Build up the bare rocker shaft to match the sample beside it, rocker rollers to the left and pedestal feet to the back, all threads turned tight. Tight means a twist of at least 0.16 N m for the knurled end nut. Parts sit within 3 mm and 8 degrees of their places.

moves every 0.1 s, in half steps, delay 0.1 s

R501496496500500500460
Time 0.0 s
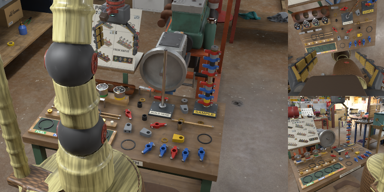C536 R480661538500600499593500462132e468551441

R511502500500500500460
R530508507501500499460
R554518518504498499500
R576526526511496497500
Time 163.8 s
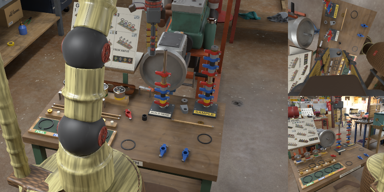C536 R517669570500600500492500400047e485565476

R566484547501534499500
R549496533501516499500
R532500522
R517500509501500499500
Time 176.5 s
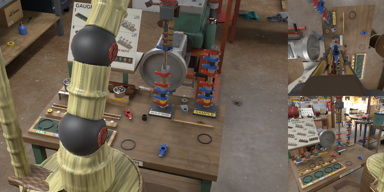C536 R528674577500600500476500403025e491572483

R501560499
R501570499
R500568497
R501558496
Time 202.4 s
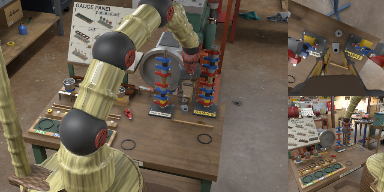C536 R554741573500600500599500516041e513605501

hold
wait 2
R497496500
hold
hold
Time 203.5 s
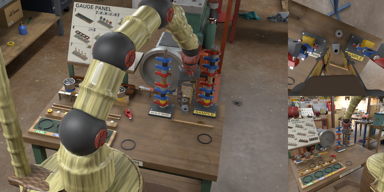C536 R554746573500600500599500516041e513609503

R501530499
R500516497
R499502499
hold
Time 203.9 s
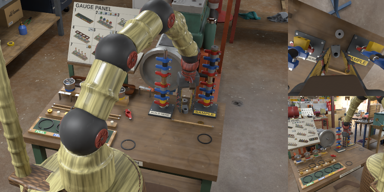C536 R554752573500600500599500516041e514612504

hold
hold
R500498497500500500478
R500500497
Re508510514
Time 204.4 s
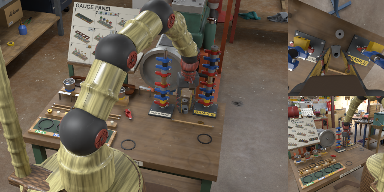C536 R554752573500600500599500516041e514612504

R499500499
hold
hold
hold
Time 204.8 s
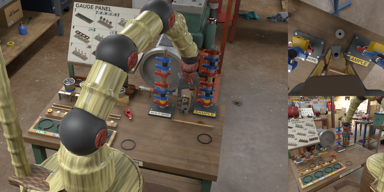C536 R554753573500600500599500516030e514612505

hold
hold
hold
R500476497
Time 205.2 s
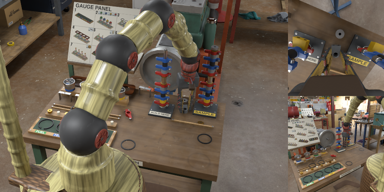C536 R554753573500600500599500516029e514612505

R499452493
R496420482500502500500
R490400467499506501500
R490378462500514500500
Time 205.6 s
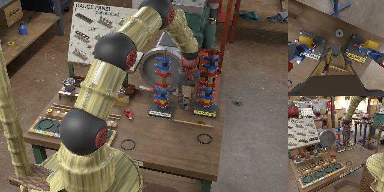C536 R553742571500600500599500515029e512601499

R488368462499520501500
R486362469499524501500
R486362480499528501500
R484360496499528501500
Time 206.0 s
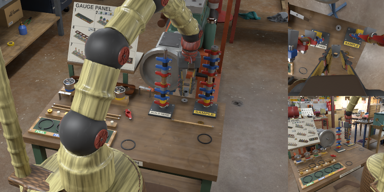C536 R551712564500600501600500498029e505584487

R482360510499528501500
R477362522499526501500
R470366529499522501500
R454378536499514501500
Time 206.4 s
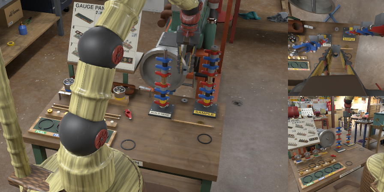C536 R546684568500600500598500480029e499574482

R440396539500508500500
R430428535
R430456529
R443480522
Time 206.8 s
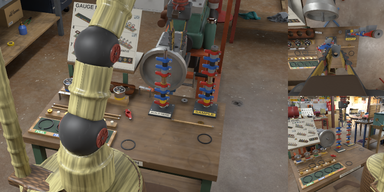C536 R535669575501600500597499477029e492571482

R462494515
R483500505
hold
hold
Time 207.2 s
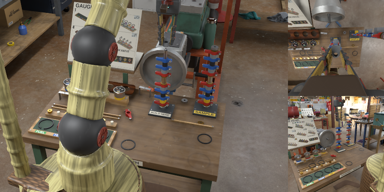C536 R528668578500600500597500477029e490571483

hold
hold
hold
R500500497500498500500
R500504497500492500500
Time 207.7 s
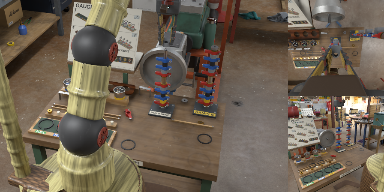C536 R528668578500600500597500477029e490571483

R501508496500490500500
R501508496
R501508496
R500508497
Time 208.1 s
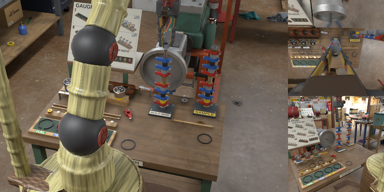C536 R528670578500600500598500482029e490571483

R500508497
R500508497
R501508496
R501508496
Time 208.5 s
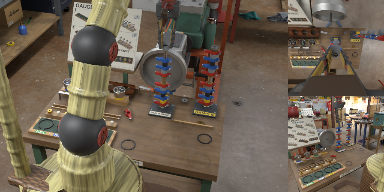C536 R528673578500600500598500482029e491572484

R501508496
R501510496
R500508497
hold
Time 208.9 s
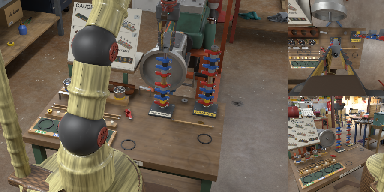C536 R528675578500600500598500482029e491573484

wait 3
R501496496
hold
R503496494
hold
R501496496
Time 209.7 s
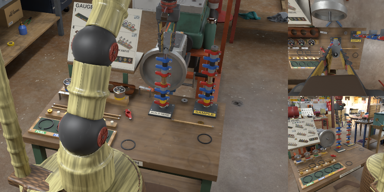C536 R528676578500600500598500481029e491572484

hold
R501498496
R501514496
R501530496
R501536496
R501524496
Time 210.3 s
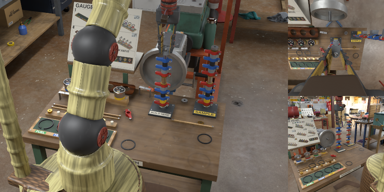C536 R528680578500600500598500481029e491574485

R500510494
hold
hold
R501496496499500501516
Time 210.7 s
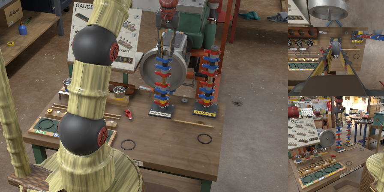C536 R528683578500600500598500481029e491574485

hold
R501496496500500500500
hold
hold
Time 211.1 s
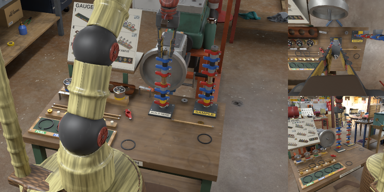C536 R528683578500600500598500481032e492574486

hold
hold
hold
R500494494
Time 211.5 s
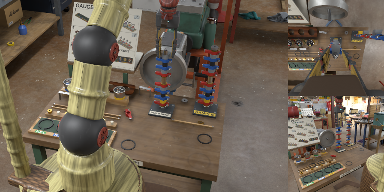C536 R528683578500600500598500481045e492574486

R499482484
R496470476
R489468469
R481482466
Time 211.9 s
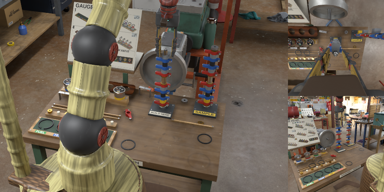C536 R527679575500600500598500481045e490571482

R464518469500498500500
R449556471499494501500
R438588477499484501500
R435602482500474500500
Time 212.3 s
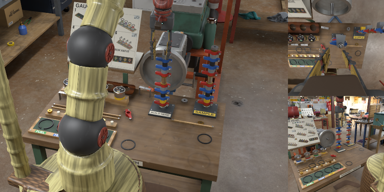C536 R519686569500600500599500484045e486570480

R434608484500464500500
R434608484500458500500
R437608484501456501500
R439608484501458501500
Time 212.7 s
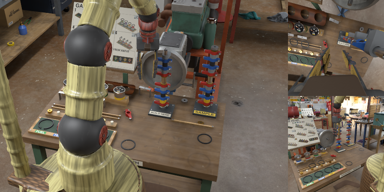C536 R505709566500600499599500511045e483576486

R439602484501464501500
R442596484501470501500
R452582488501478501500
R465568493501486501500
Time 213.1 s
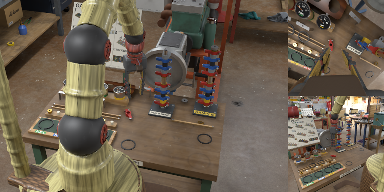C536 R493730563500600499594500535045e479584494

R477548497
R487534498
R494514500
R497502500
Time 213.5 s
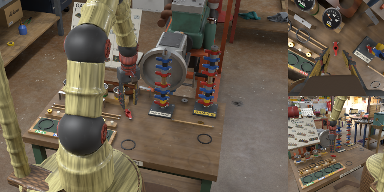C536 R488741563500600499592501538045e478589498

hold
hold
R501506499500500500492
R501520499500502500500
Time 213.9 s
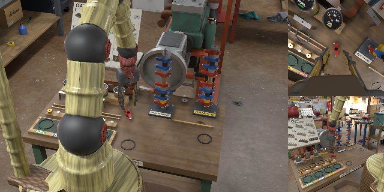C536 R488741563500600500592501538045e478589498

R501534499
R500538500
R499532499
R500524497
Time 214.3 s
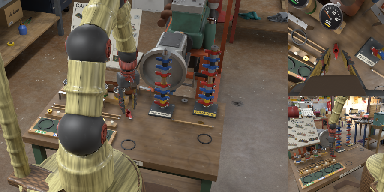C536 R488748564499600499593501538037e479595502

R501512496
R501504496
hold
hold
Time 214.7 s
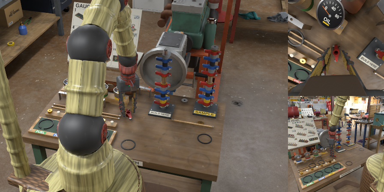C536 R488751564500600500593501538037e479596503

R501498499500500500478
R501500499
R501500499
R500500497
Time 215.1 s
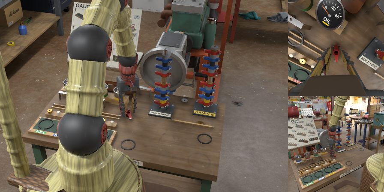C536 R488752564500600499593501538037e479596503

hold
hold
hold
hold
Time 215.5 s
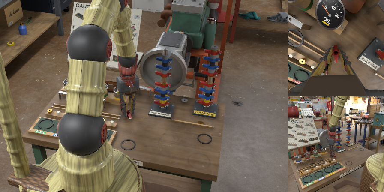C536 R488752564500600500593501538025e479597503

hold
hold
R503476497
R507452499501504499500
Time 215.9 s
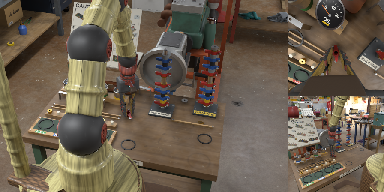C536 R488751563500600499593501538025e479596503

R516418502501512499500
R527398502500524500500
R537382503499548501500
R541376502499572501500
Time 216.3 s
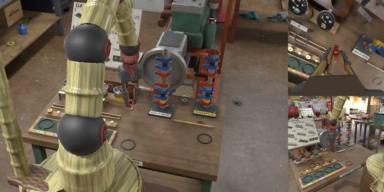C536 R492732564500600501598500520025e480584494

R538378499499590501500
R534384495499598501500
R531390492500602500500
R530390490500602500500
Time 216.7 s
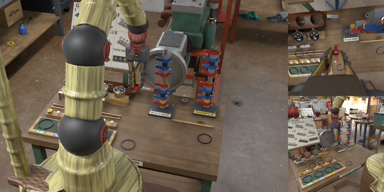C536 R500709564500600501589501455025e481573483

R533390493499602501500
R537392498499600501500
R542394503499600501500
R548396509500598500500
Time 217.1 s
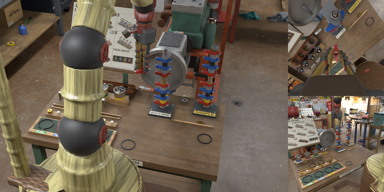C536 R508684564500600501528501404025e481566474

R559398520500590500500
R569408530500576500500
R572434539499554501500
R569462542500532500500
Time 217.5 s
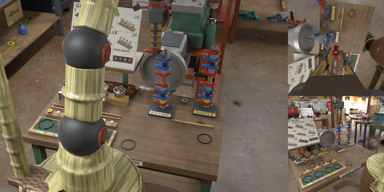C536 R520669570499600500483500401025e486566475

R553488537499514499500
R537498526501504499500
R517500511501500499500
R506496500
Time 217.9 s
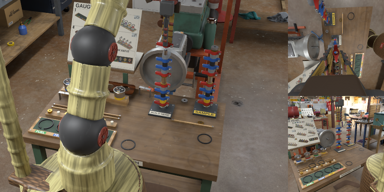C536 R528668576500600500477500403025e490570481

hold
hold
hold
hold
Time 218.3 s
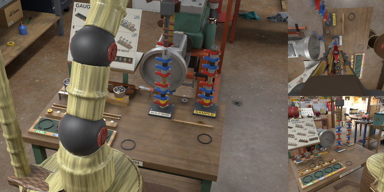C536 R528668576500600500477500403025e490570481

R501498499
R501498499
hold
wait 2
R500504497
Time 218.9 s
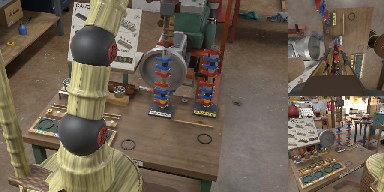C536 R528668577500600500477500403025e490570481

R499512499
R499518499
R500518497
R501520496
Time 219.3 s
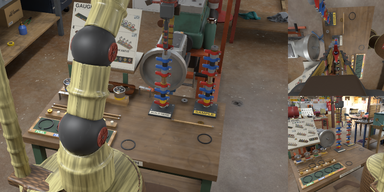C536 R528672577500600500477500403025e490571482

R501522496
R500524497
R501526496
R503516497
